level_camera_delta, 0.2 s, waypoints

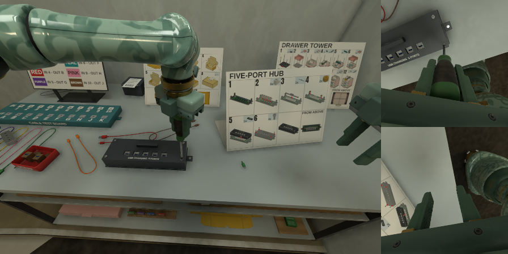R 335 233 186, 0 100 0, -5 0 -100, 38. L -28 275 290, -1 100 1, 80 1 -60, 29. Base. Camera 466, 0 68 74, 100 0 0

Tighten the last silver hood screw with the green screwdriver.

R500500500 L500503498500555501490 B500500500
